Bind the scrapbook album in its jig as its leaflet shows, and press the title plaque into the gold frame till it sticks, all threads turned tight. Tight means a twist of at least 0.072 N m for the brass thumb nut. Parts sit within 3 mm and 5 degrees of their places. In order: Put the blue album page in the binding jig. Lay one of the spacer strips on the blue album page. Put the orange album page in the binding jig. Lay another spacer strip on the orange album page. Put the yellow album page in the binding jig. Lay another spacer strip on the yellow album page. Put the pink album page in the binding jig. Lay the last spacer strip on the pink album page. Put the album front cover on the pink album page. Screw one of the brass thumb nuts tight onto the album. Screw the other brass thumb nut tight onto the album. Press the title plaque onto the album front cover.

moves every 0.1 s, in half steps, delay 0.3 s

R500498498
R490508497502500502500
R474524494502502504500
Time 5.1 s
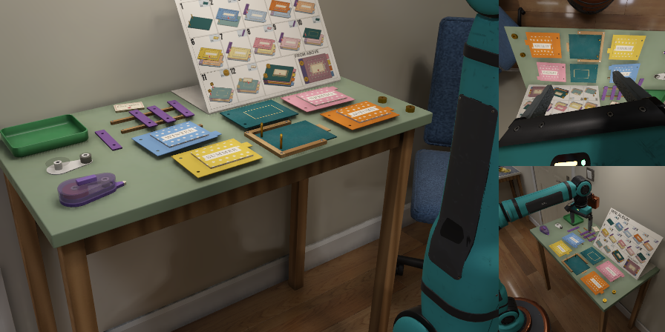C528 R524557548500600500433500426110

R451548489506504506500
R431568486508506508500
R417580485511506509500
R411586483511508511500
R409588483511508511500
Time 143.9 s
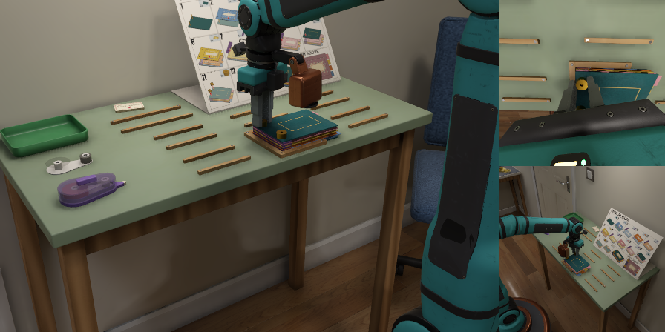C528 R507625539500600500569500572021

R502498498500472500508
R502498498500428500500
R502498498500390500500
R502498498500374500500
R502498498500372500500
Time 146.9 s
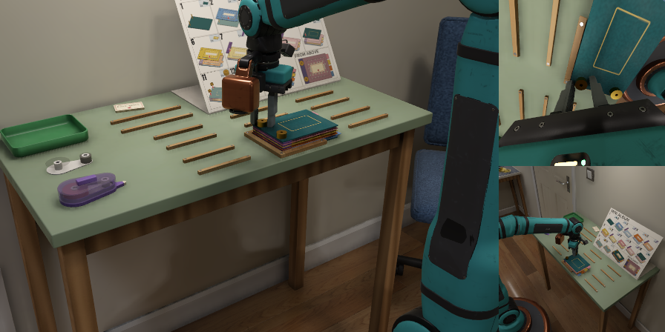C528 R508625539499600500597501476029

R500498498500466498485
R500498498500534500500
R500498498500588500500
R502498498500620500500
R502498498500628500492
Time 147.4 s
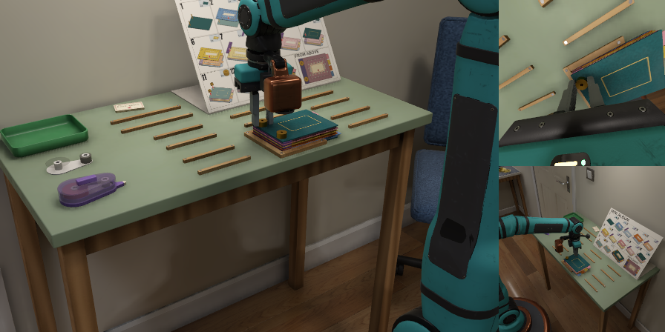C528 R507625539500600500597500525021

R502498498500628500500
R502498498500628500500
R502498498500628500500
R502498498500628500500
R502498498500628502500
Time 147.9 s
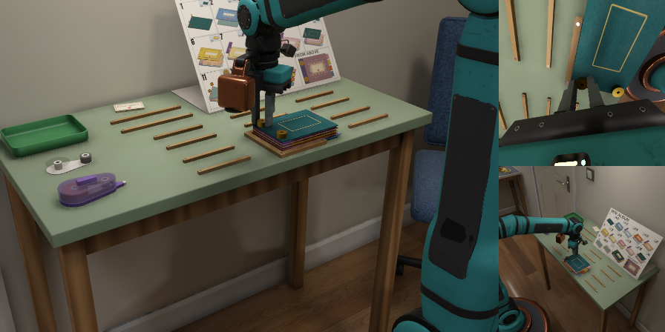C528 R507625539500600500575500434021

R502498498500630502500
R502498498500630500500
R502498498500628500500
R502498498500628500500
R502498498500628500500
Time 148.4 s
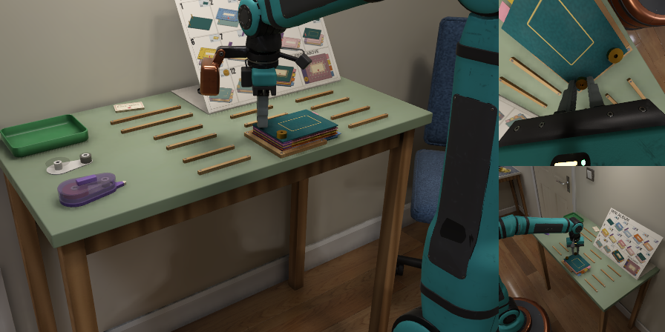C528 R507625539499600500483500401021

R502500498500628500500
R502500498500628500500
R502500498500628500500
R502500498500628500500
R502500498500628498500
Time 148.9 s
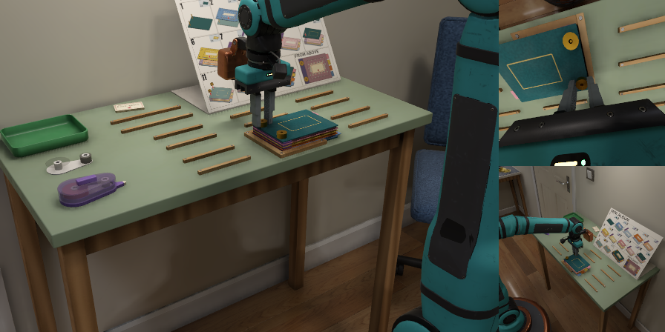C528 R507625539499600500407499462021

R502500498500628498500
R502500498498628500500
R502500498498630500500
R502500498498630500500
R502500498500628498500
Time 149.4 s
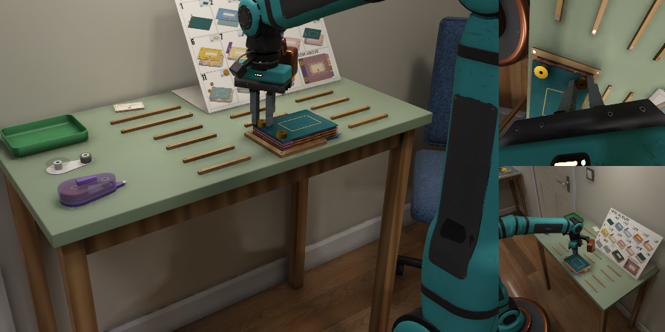C528 R507625539499600500419499559021

R502500498500628498500
R502500498498628500500
R502500498498628500500
R502500498498628500500
R500500500500608500500
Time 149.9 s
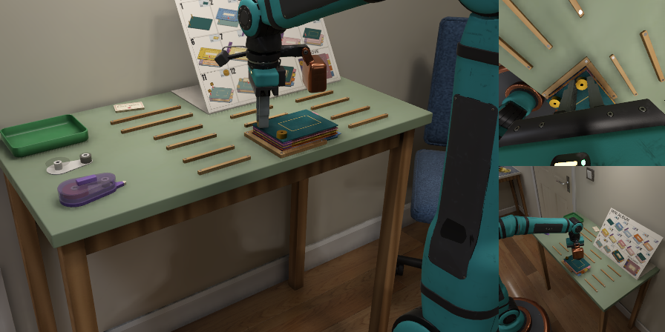C528 R507625539500600501508499600021

R500500500500566500500
hold
hold
hold
R502498500500454500510
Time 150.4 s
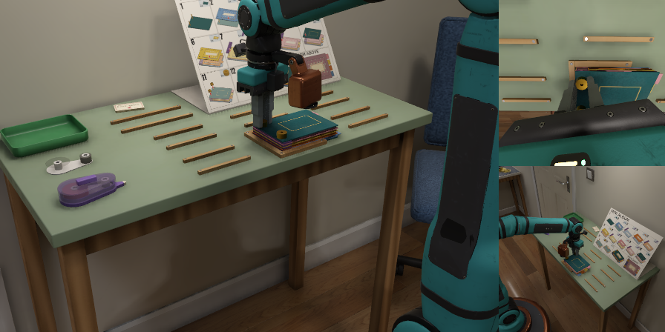C528 R507625539500600500570500572020

R502498500500408500509
R502498498500378500500
R500498498500372500500
R500498498502372500500
R500498498502370500500
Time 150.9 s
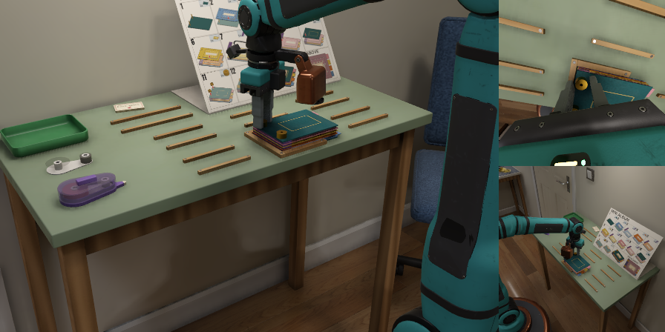C528 R508625539500600500532500595029

R500498498502370500500
R500498498500372500500
R502498498500372500500
R502498498500372500500
R502496498502370502500
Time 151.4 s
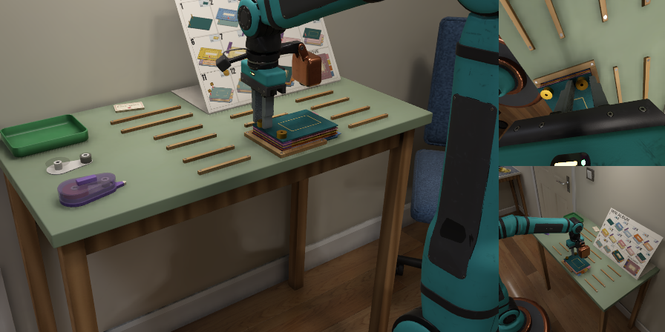C528 R507625539500600500436500577029

R500496498502372502500
R502498498500372500500
R502498498500372500500
R500498498500370500500
R500496498500372502500
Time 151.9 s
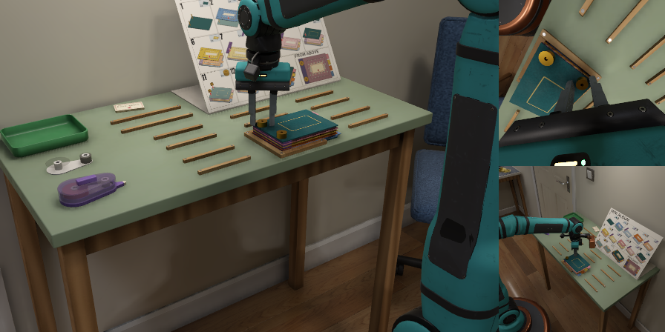C528 R507625539500600500401500486029

R500498498500372502500
R502498500500372500500
R502498500500370500500
R502498498500384500500
R500498498500426500500
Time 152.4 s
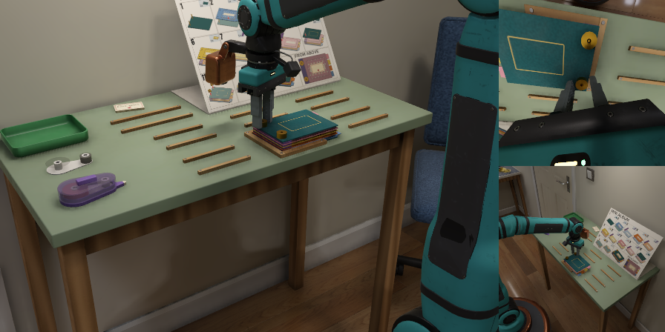C528 R507625539500600500460500408029

R500498498500480500485
R500498500500546500500
R502498498500594502500
R502498498500620502500
R502498498500626500500
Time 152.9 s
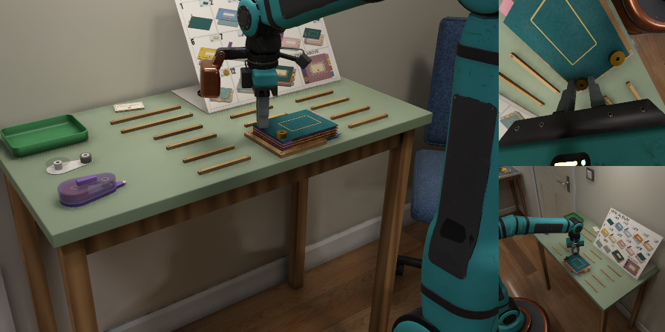C528 R507625539500600500502500400021

R500498498500628500492
R500498498500628500500
R500498498500626500500
R502498498500626500500
R502498500500626500500
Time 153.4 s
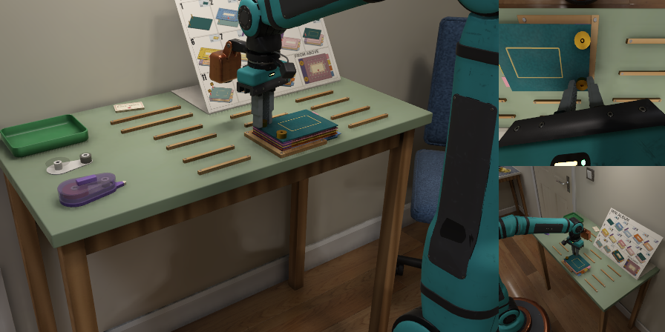C528 R507625539500600500418500443020

R502498500500628500500
R502498500500626500500
R502498500500626500500
R502498498500626500500
R502498498500628500500
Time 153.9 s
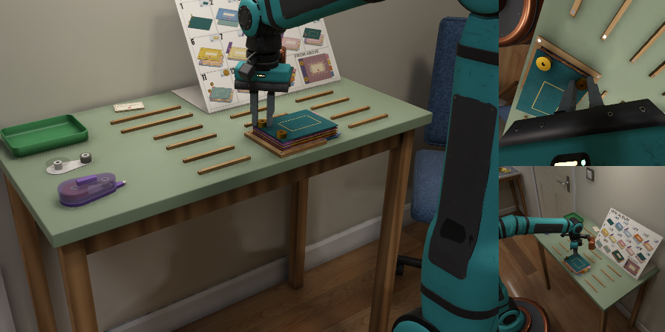C528 R507625539499600500408499538020

R502498498498626500500
R502498500498606500500
R502498500498578498500
R502498500500544498500
hold
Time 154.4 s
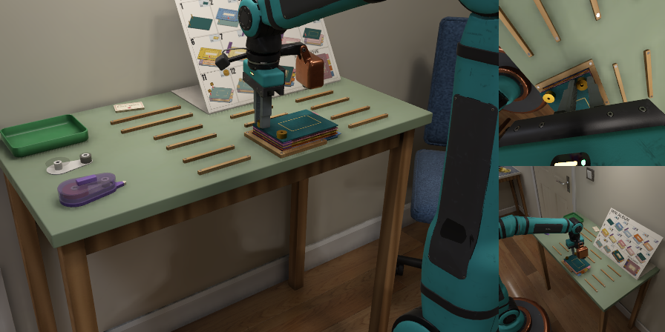C528 R507625539499600500479500598020

R502498498500506500500
hold
hold
R502498498500502500510
hold
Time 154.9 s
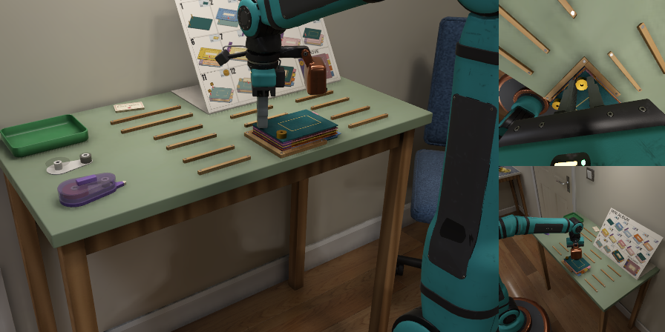C528 R507625539500600500498500600020

hold
hold
R500490498500496500500
R496470498500490500500
R490454501500476502540
R480456503500454504540
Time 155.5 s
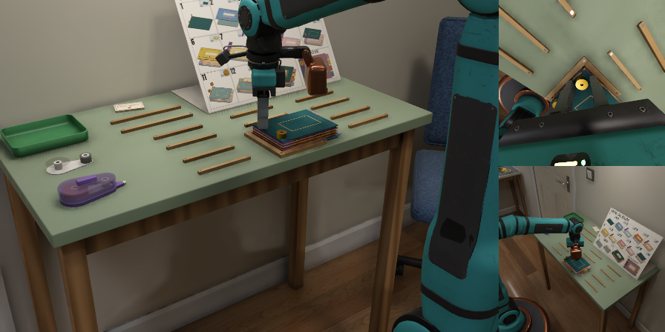C528 R508625539500600500499500600030

R472468506498434506540
R466480506498422506524
R464484506498420506500
R464486504496420506500
R466486504496420506500
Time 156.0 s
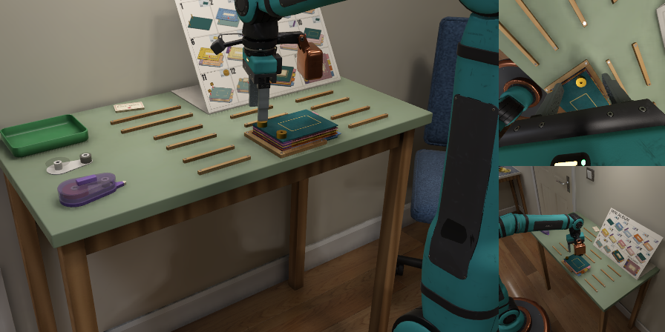C528 R504618540498600499467500595086

R466488506494418506500
R464490508494418506500
R463492512494420504500
R461492512494420502500
R461494514494420502500
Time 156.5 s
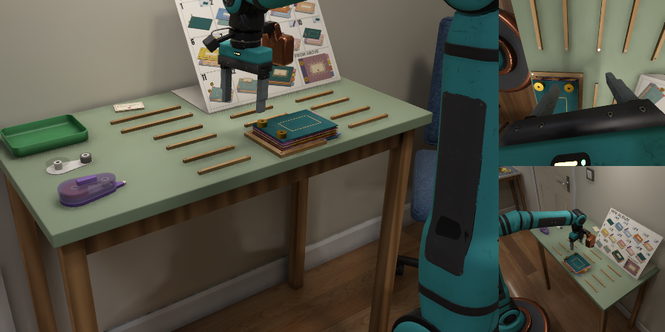C528 R495615541495600493417500556086

R461496516492420500500
R461498518492420500500
R459498520494420498500
R459498522494420498500
R459498522494420498500
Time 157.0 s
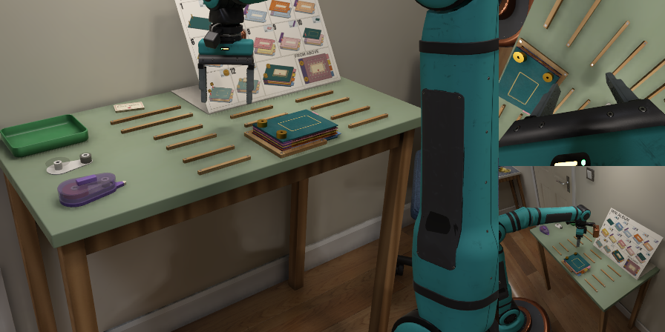C528 R486614545501599486400500495086

R459498524494420496500
R460500526494420496500
R458500527496418494500
R458502529496418494500
R458502531496420494500
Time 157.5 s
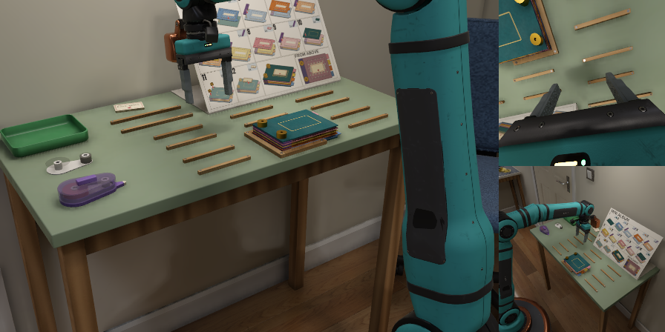C528 R477614551512598485423500437086

R456502531498420494500
R456502533500420494500
R454500533500420494500
R454502535500420492500
R454502535502420492500
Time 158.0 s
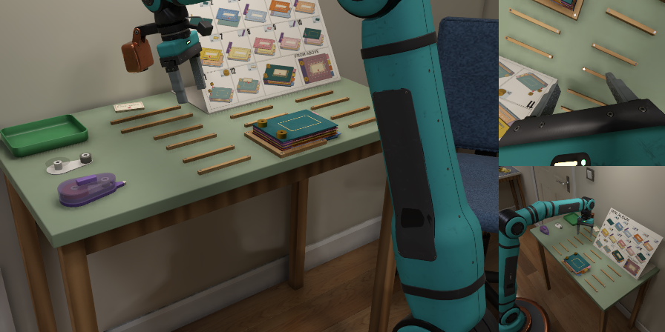C528 R467615558524597494476500403086

R452502535504418494500
R452502537504418494500
R450502537504420494500
R448502535506420496500
R448502535506420496500
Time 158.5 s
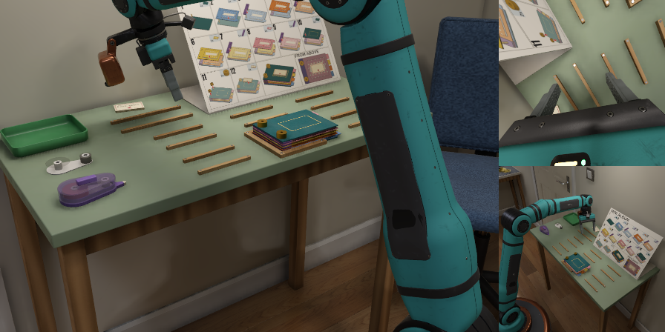C528 R456616566528595512539500408086

R448502535508418496500
R446502535508418498500
R446502533508418498500
R446500531508420500500
R446504531508420500500
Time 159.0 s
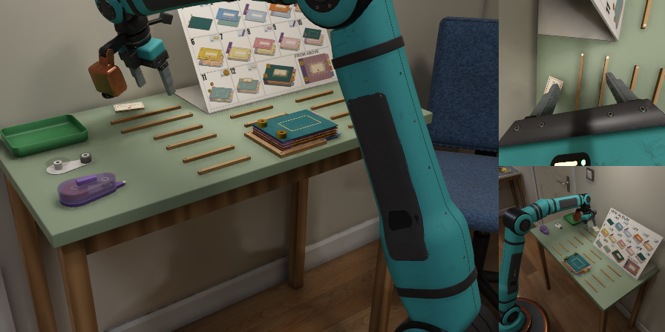C528 R444617575518593531587500450086

R446508531508420502500
R452518527506428502500
R463528518504448502500
R479532511504468502500
R490522505
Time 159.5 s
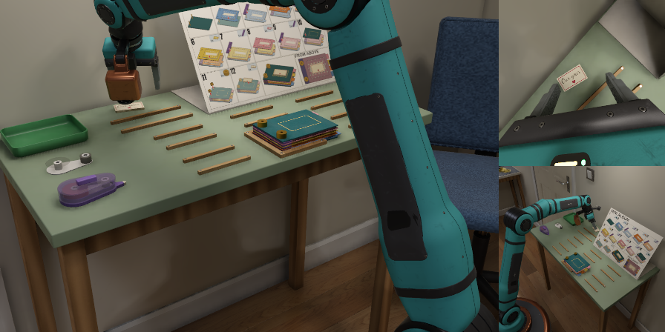C528 R432619582496591540599500511086

hold
hold
hold
R502512498
R502528496500498500500
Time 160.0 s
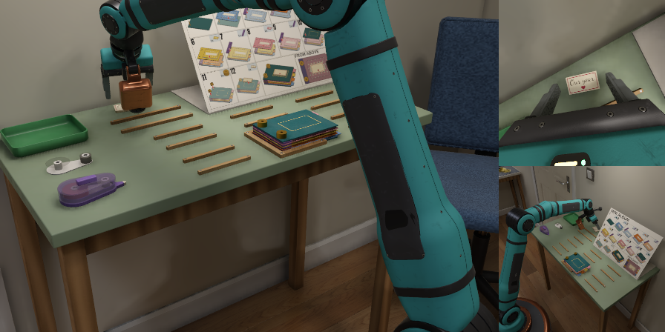C528 R428624585487590541595500530086

R500538496
R500534496
R500520496
R502508498
hold
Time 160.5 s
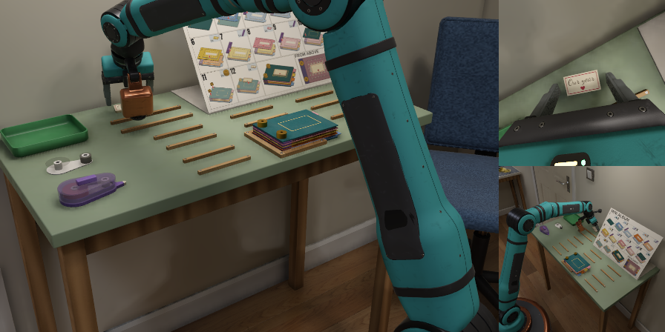C528 R427630584487590541595500531086

hold
hold
R500496498500500500472
hold
hold
hold
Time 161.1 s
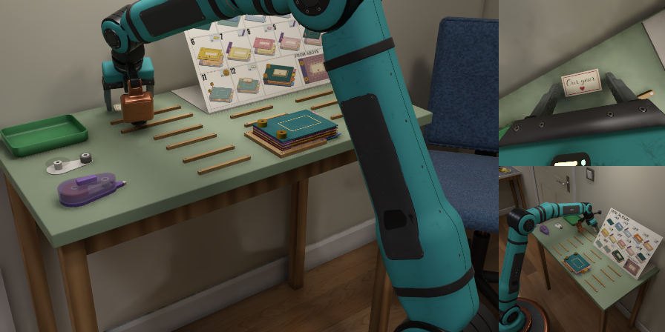C528 R428632584487590541595500531086

R502492500
R502474500
R504452498500502500500
R510428493500512500500
R521420489500524500500
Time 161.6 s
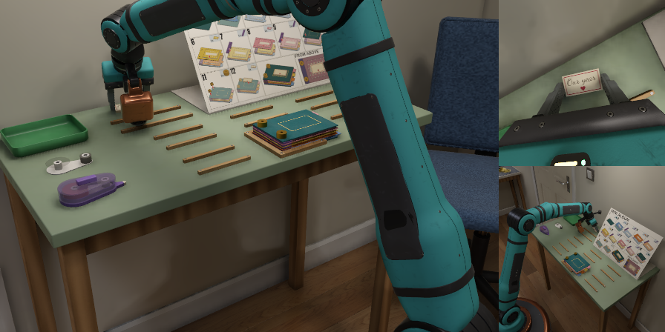C528 R427631584487590540595500531069

R539430482500546500500
R554450473500564500500
R562468466500576500500
R566480462500580498500
R566484462500580498500
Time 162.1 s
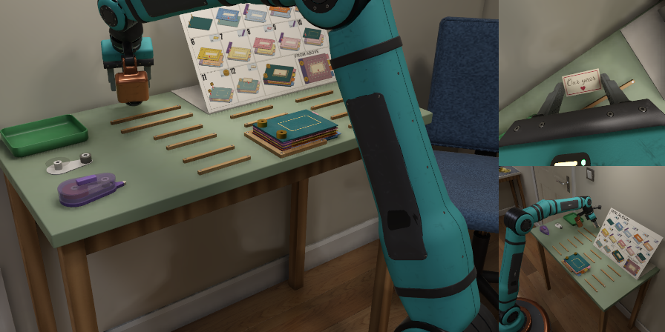C528 R432617582494591542599500512069

R568486460500580498500
R568484460500580500500
R566484460500580500500
R566484458498582500500
R564486458498582498500
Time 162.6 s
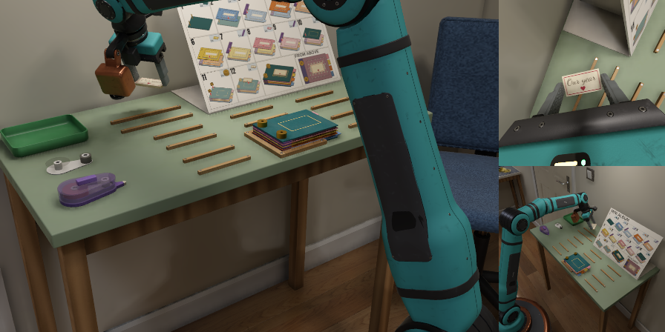C528 R447613574520591538588500452069

R563486456498580498500
R561486456498580498500
R561486454500580500500
R559486456500580500500
R559486456498580500500
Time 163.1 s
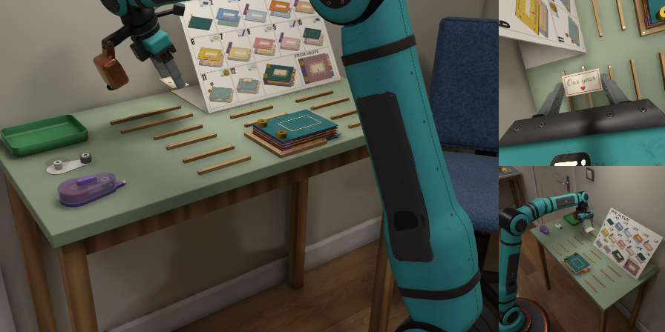C528 R461610564538591518542500409069

R556486459498580500500
R554488461498580500500
R550490463500580500500
R548492465500580500500
R548492465498580500500
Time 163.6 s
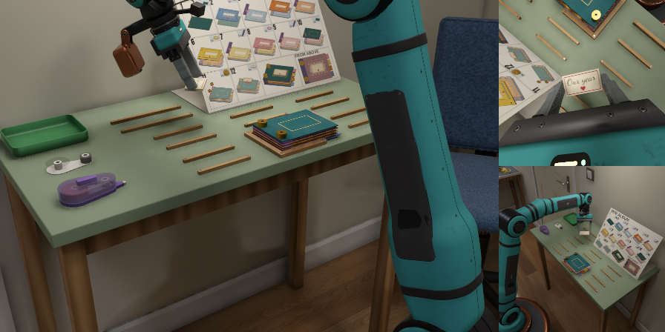C528 R474607555541591492480500402069

R546494467498580500500
R544496469498580500500
R540496474500580500500
R539498476500580500500
R537498478500578500500
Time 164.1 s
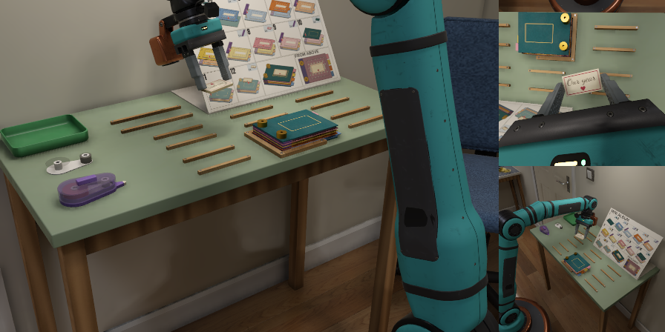C528 R484606547528591468426500433069

R537500478500578500500
R537500482500580500500
R535502484500580500500
R533504486500580500500
R533506488500580500500
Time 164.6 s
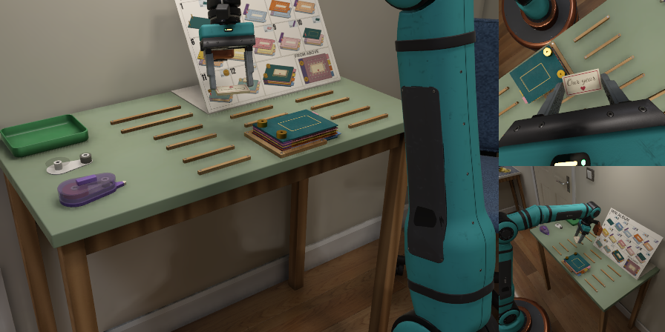C528 R493606542504590458401500489069

R533506490500580500500
R534506494500578500500
R532508496500578498500
R532510498502580498500
R532512498502580500500
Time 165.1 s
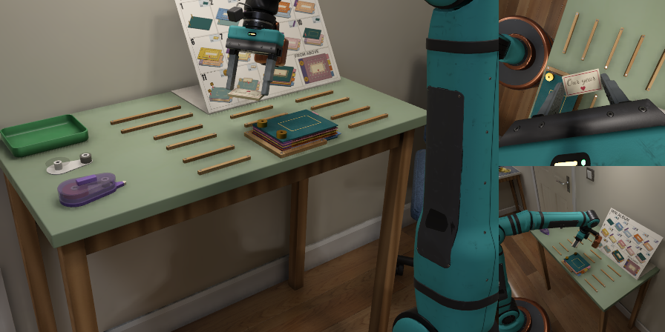C528 R501608540478590463414500551069

R534510500502580500500
R532510502500578500500
R534512504500580500500
R534512502500580500500
R536512502502580498500
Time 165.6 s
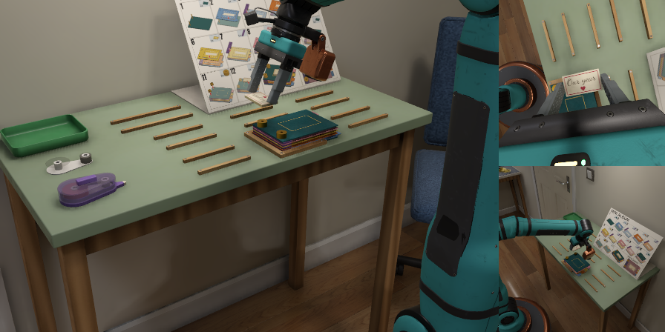C528 R508611540461590483461500592069

R538510504502580498500
R538512504502580498500
R540512502500580500500
R540512502500578500500
R542516501500578500500
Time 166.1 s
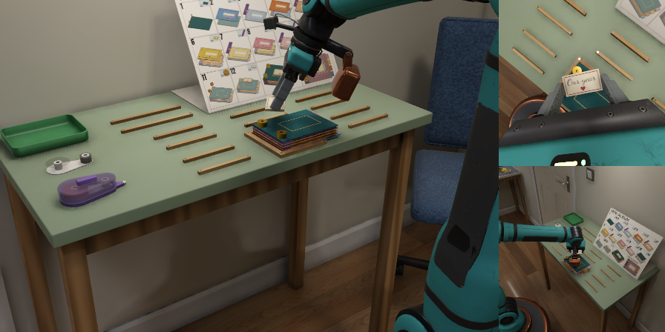C528 R516614541459591509523501597069

R542520501502576498500
R534524500502562500500
R524524499500544500500
R514516499500524500500
hold
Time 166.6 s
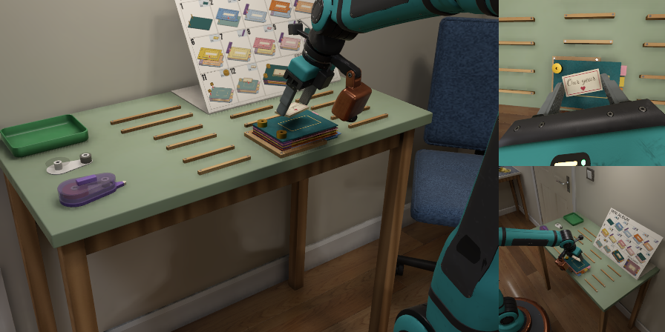C528 R525618542472591531575500567069

hold
hold
R502506500500502500500
R502514500
R502516500
